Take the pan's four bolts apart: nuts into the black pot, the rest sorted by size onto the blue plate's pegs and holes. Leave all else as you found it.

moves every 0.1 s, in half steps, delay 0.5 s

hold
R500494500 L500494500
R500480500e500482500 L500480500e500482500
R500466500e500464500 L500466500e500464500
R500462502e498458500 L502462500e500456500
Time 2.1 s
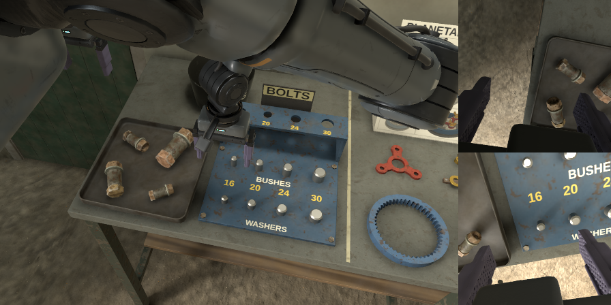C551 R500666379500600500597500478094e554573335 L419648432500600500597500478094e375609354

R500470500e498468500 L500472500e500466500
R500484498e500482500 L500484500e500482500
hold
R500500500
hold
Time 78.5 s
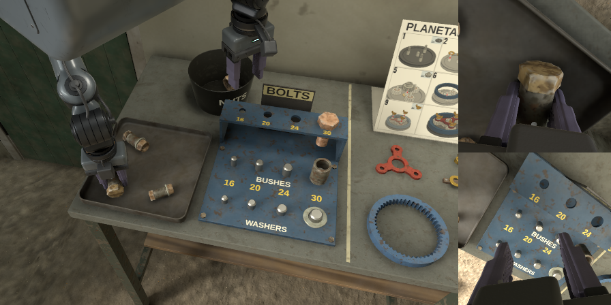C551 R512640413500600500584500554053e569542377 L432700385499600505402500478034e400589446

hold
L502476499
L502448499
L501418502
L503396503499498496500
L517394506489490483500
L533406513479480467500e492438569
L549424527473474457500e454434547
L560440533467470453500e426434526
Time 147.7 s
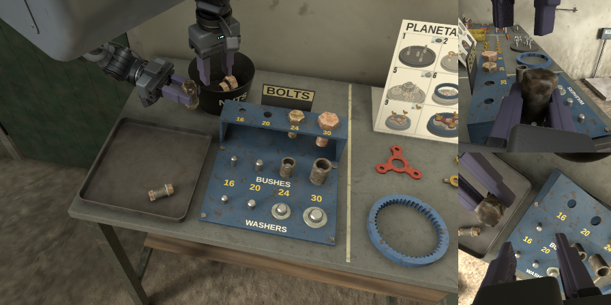C551 R492640417500600500584500554046e553542390 L484655417589503454454506411028e385579452

hold
hold
R500520500501494502500
R500538500501490502500
R500538500 L499500498497500499500
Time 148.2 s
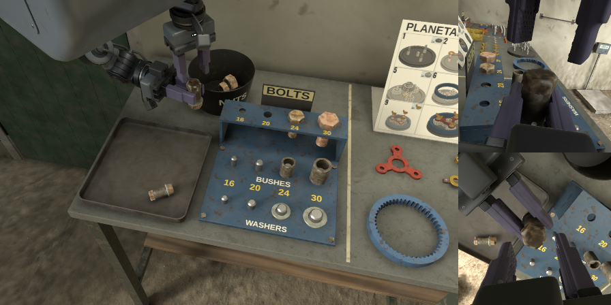C551 R482641419500600500584500554046e545543394 L485655417589500454454500411028e386580451

R498528501
R500516500
R502506499 L501498502
hold
R500500500500500500472
hold
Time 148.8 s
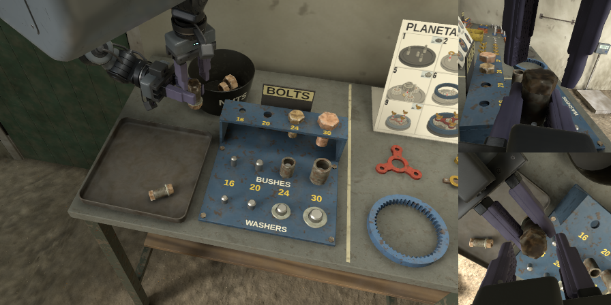C551 R482647419499600500582501558046e544547393 L485655417589500454454500411028e386581451

hold
hold
hold
hold
hold
hold
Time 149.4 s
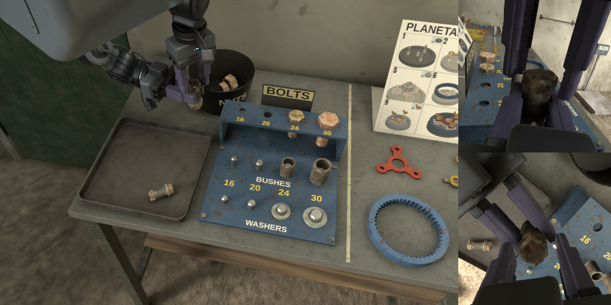C551 R482649419499600500582501558046e544548393 L485655417589500454454500411028e386581451

hold
hold
L500500500500500500521
hold
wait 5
L500500500
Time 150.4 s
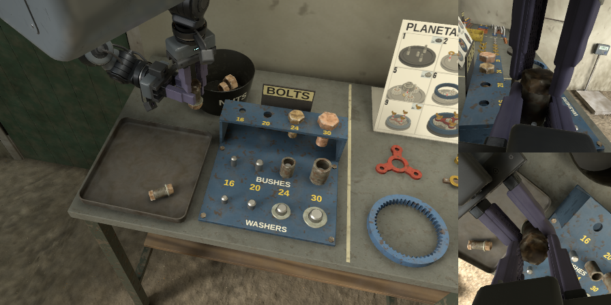C551 R482649419499600500582501558030e544548393 L485655417589500454454500411028e386581451

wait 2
R500482500500522500500
R500468500500544500500
R500466500500550500500
R498466501500550500500e504492500
R499466503499548498500e500474511
R501468502499542498500e500470513
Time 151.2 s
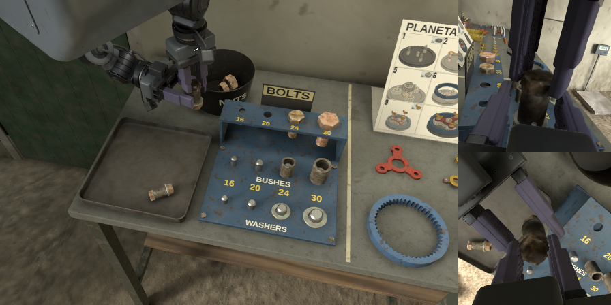C551 R482649419499600500582501558030e543548393 L485655417589500454454500411049e386581451

R500480500500526500500e502484506
Re502498499
hold
hold
R502500499
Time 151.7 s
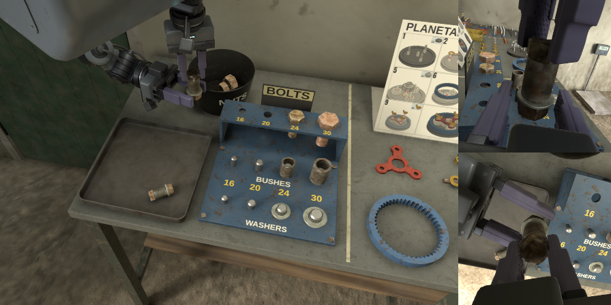C551 R482641419500600500599500517030e545546393 L485655417589500454454500411049e386581451

L500500500500500500460
R500500500 L500500500500500500460
L500500500500500500460
L500500500500500500460
L500500500500500500470
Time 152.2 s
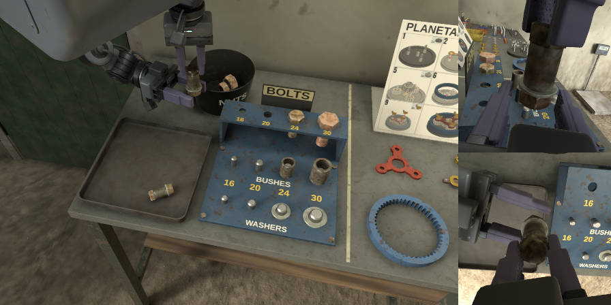C551 R482638419500600500600500506030e545544393 L485655417589500454454500411049e386581451

hold
hold
hold
hold
hold
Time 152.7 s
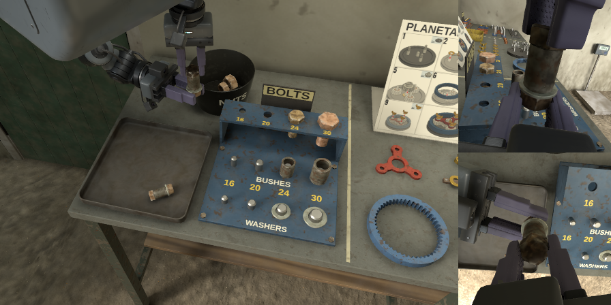C551 R482639419500600500600500506030e545545393 L485655417589500454454500411029e386581451

R500498500500456500500
R500498500500412500500e493466515
R500496500500394500500
R500496500502392499500
R500496500502392499500
R500496500500394500500
R501496502500394500500e494484507
R500498500502394499500e503506497
R500498500502394499500
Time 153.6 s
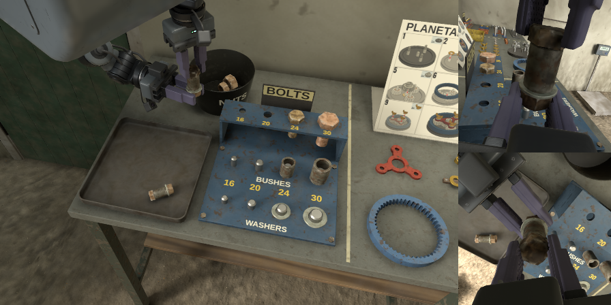C551 R482639419500600500577500563030e545539395 L485655417589500454454500411029e386581451

R500496500500394500500e500498500
R501496502500394500500e500500500
R500498500500394500500e502500499
R500496500500392500500e504502499
R500496500500394500500
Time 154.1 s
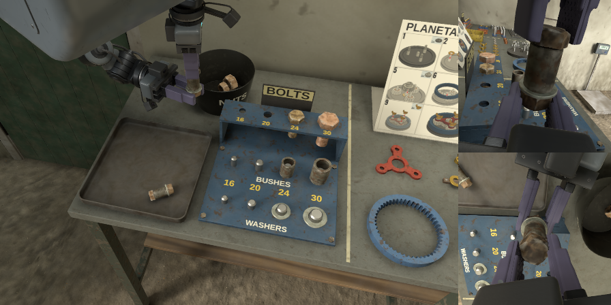C551 R482639418500600500488500599030e543535397 L485655417589500454454501411029e386581451

R500496500501394502500e504498499
R500496500501394502500
R499498498500394500500e502500499
R500496500500392500500e502502499
R499496498500392500500e507506495
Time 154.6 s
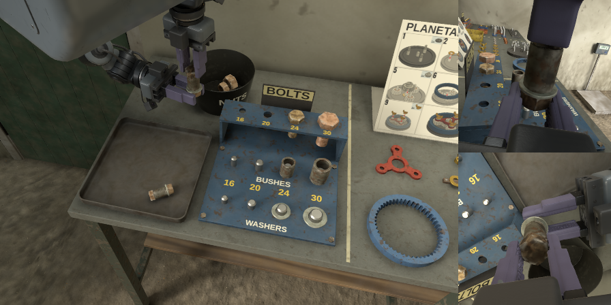C551 R482639419500600500409501543030e543534397 L485655417589500454454500411029e386581451

R500496500500394500500e507506495
R500498500500394500500
R502498499500394500500e503492501
R502496499500394500500e504498499
R500496500500394500500e505506496
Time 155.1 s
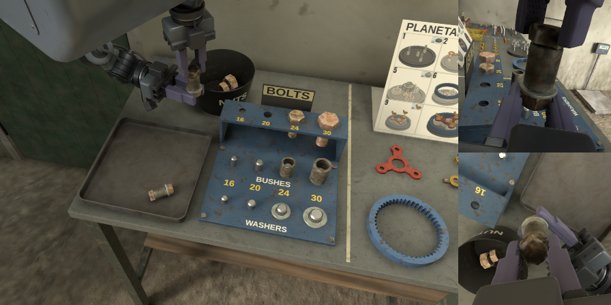C551 R482638419500600500416500446030e543534397 L485655417589500454454500411029e386581451

R500496500500394500500
R500498500498402501516e504500499
R502498499498438501500
R500498500500478500500
hold
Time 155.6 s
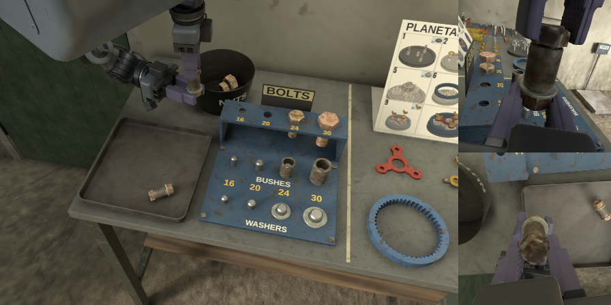C551 R482638419500600500500500400030e543534397 L485655417589500454454500411029e386581451

R500500500
hold
hold
hold
R500500500500544500500
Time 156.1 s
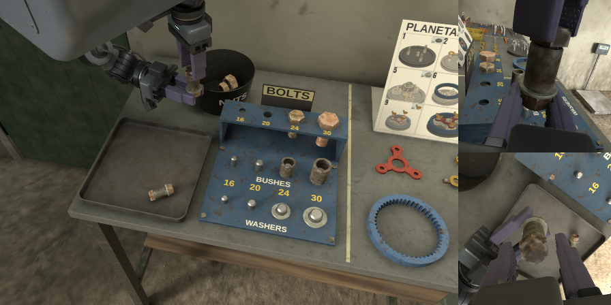C551 R482638419500600500555500417046e543534397 L485655417589500454454500411029e386581451

R500500500500590500500
R500500500500606500500
R501500502500606500500
R501502502500606500500e503520492
R500502500500606500500e502512495
R498500501500606500500e500500500
R500500500500606500500e500502500
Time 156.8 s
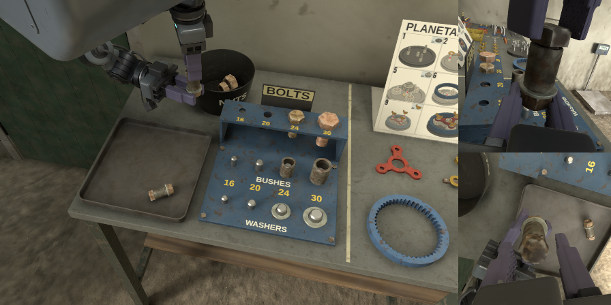C551 R482638418500600500515500401046e544537396 L485655417589500454454500411029e386581451

R500498500500606500500e499496503
R500498500500606500500
R501500502500606500500e498498501
R502502499500606500500
R500500500500606500500e497494503
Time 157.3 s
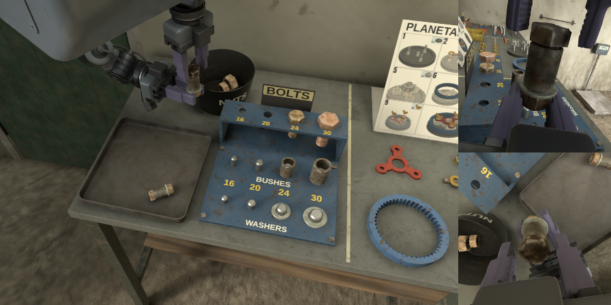C551 R482638419500600500424500435046e545542394 L485655417589500454454500411029e386581451

R499500498500606500500e497494503
R501498502499604498500e497494503
R500500500500606500500e498502501
R500500500500606500500e499496503
R500500500500606500500e500502500
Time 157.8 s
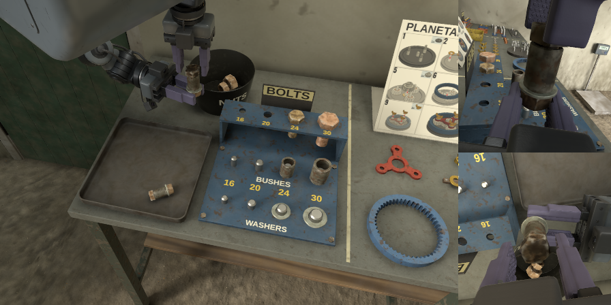C551 R482638419499600500404499529046e546543393 L485655417589500454454500411029e386581451

R501500502500606500500e500500500
R500500500500606500500e499504498
R500500500500606500500e498500501
R500500500500606500500e500502500
R500500500500606500500e502500499
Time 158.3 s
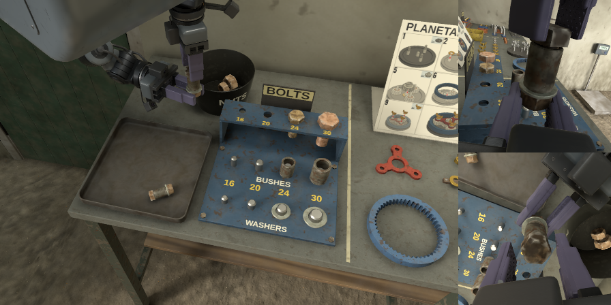C551 R482638419500600500473500596046e545541394 L485655417589500454454500411029e386581451

R500500500500608500500e501504497
R500500500500606500500e500498500
R500500500500598500500
R500500500500562500500
hold
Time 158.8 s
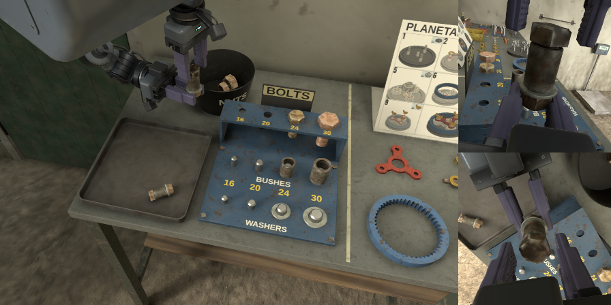C551 R482638419500600500567500574046e545542394 L485655417589500454454500411029e386581451

hold
R500500500500500500472
hold
hold
hold
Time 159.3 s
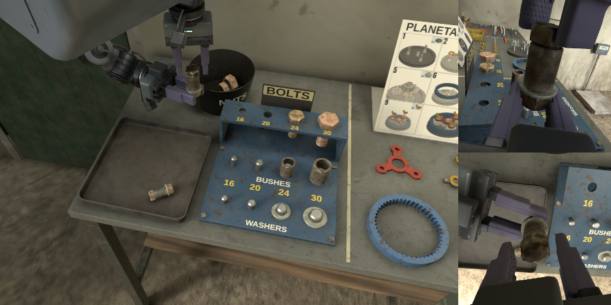C551 R482638419500600500600500506046e545544393 L485655417589500454454500411029e386581451

hold
hold
hold
hold
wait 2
R500500500500454500500e499478509
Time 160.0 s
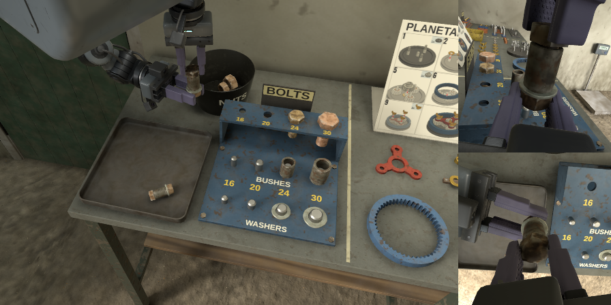C551 R482638419500600500600500505030e546544393 L485655417589500454454500411029e386581451

R500500500500410500500
R501498502500396500500
R500498500500394500500e490464514
R500498500500394500500
R500500500500394500500e491476510
R500500500500394500500e497490503
R500498500500394500500e500500500
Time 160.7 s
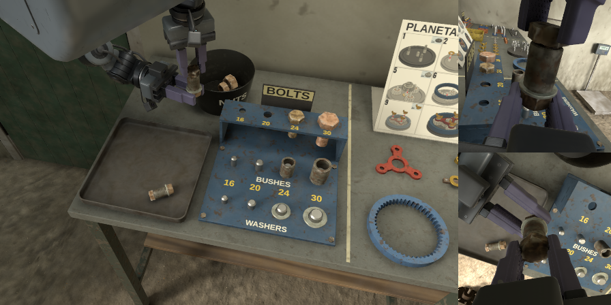C551 R482638419500600500588500547030e545540395 L485655417589500454454500411029e386581451

R500500500500394500500e500502500
R500500500500394500500e498502501
R500498500500394500500e500498500 L501498502500500500500
R500498500500394500500e500498500
R500500500500392500500e498500501
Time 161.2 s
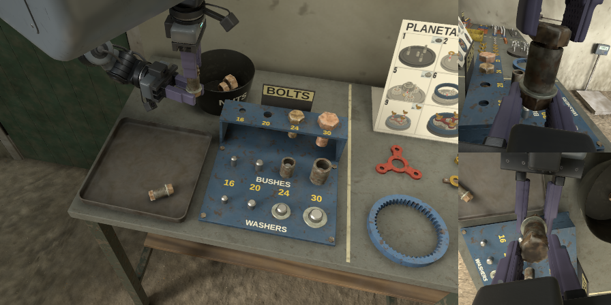C551 R482638419500600500508500600030e543533397 L485655417589500454454500411029e386581451

R499500498500392500500e500500500
R499500498500394500500e503508497
R500498500500394500500
R500498500500394500500e502500499
R500498500500394500500e504500499
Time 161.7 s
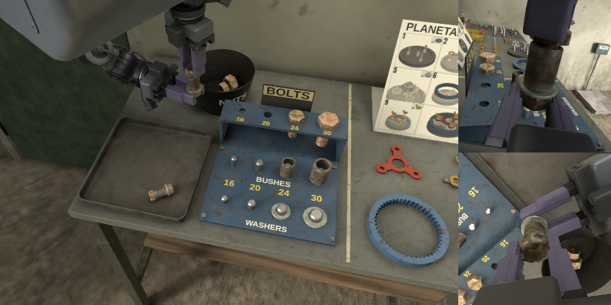C551 R482638419500600500420500560030e543533397 L485655417589500454454500411029e386581451

R499500498500394500500e502502499
R500498500500394500500e500502500
R500498500500394500500e502500499
R500498500500394500500e502498499
R500500500500394500500e500496500
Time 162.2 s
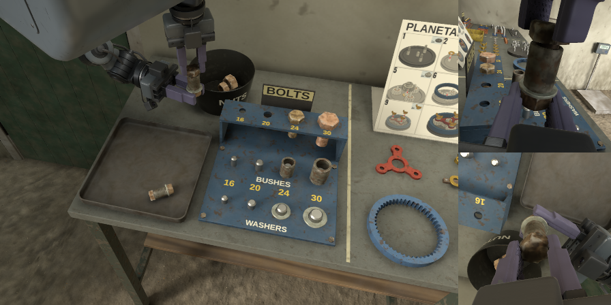C551 R482638419500600500407500464030e543533397 L485655417589500454454501411029e386581451

R502500499500394500500e502500499
R502498499500394500500e499492503
R500498500500400500516e502500499
R500498500500438500500e501508497
R500500500498478501500
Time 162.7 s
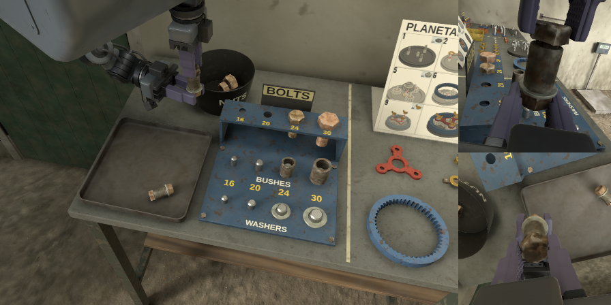C551 R482638419500600500480500402030e543533397 L485655417589500454454500411029e386581451

hold
hold
hold
R500500500500546500500
R500500500500590500500
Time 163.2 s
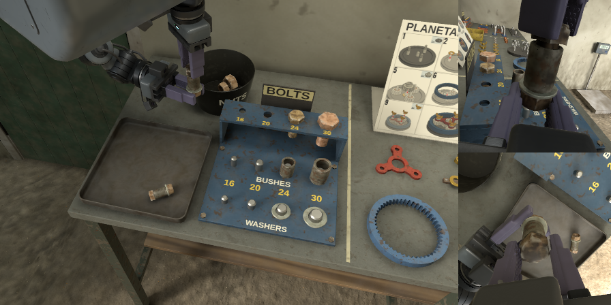C551 R482638419500600500555500416041e543533397 L485655418589500454454500411029e386581451

R500500500500606500500
R500500500500606500500
R500500500500606500500e500514496
R500500500501606497500
R498500501502606499500e498500501
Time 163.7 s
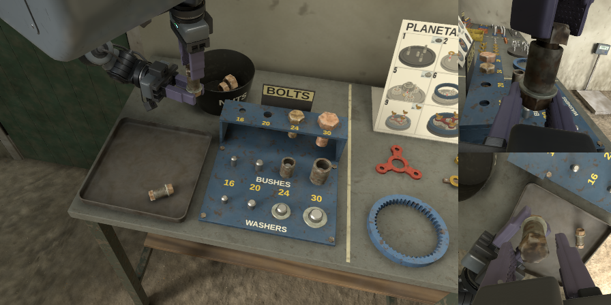C551 R482638419500600500534500406046e544535397 L485655417589500454454500411029e386581451

R500500500500606500500
R503498501500606500500e499494503
R500500500500606500500e499494503
R500500500500606500500e499494503
R500500500500606500500e500502500
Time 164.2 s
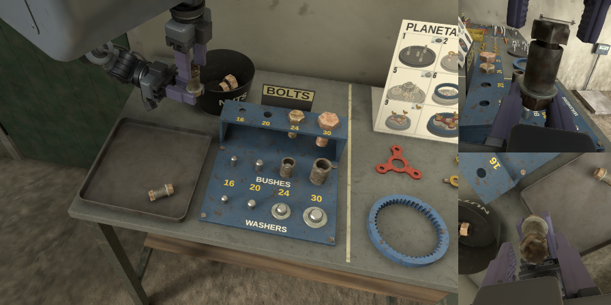C551 R482638418500600500439500421046e545541394 L485655417589500454454500411029e386581451

R500500500500606500500e500500500
R498500501500606500500e498500501
R500500500500606500500e498498501
R500500500500606500500e501506497
R500500500500606500500e500500500
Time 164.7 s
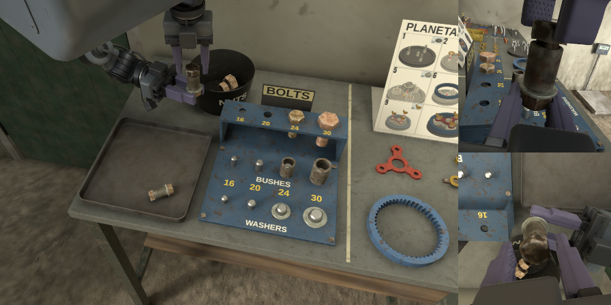C551 R482638419500600500400500510046e545541394 L485655417589500454454500411029e386581451

R500500500500606500500e500500500
R501500502500606500500e500500500
R500500500500606500500e500502500
R500500500500606500500e499496503
R500500500500606500500e500500500
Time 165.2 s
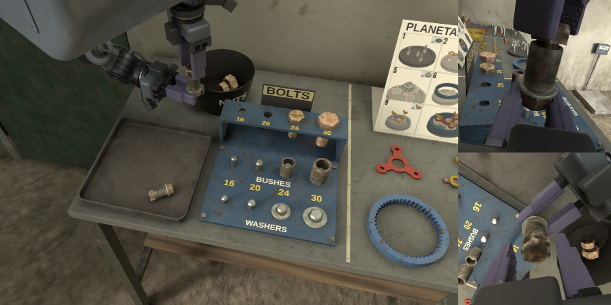C551 R482638419500600500455500589046e545541394 L485655417589500454454500411029e386581451

R500500500500606500500e500500500
R500500500500606500500e501506497
R501500502500606500500e500498500
R500500500500598500500
R500500500500562500500
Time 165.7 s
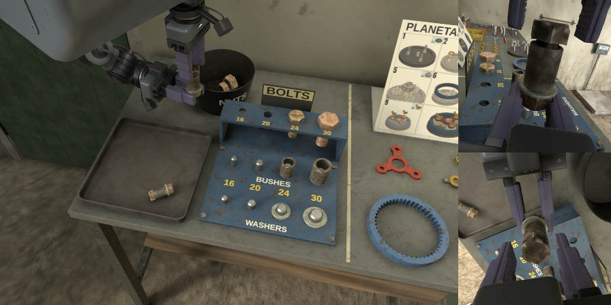C551 R482638419500600500551500586046e545541394 L485655417589500454454500411029e386581451

hold
hold
R503500501500500500472
hold
R500498500
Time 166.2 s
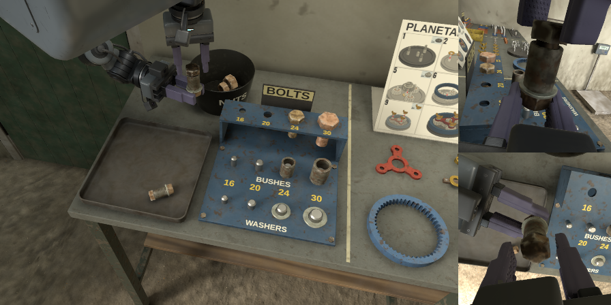C551 R482638419500600500600500510046e545542394 L485655417589500454454500411029e386581451

hold
hold
hold
hold
hold
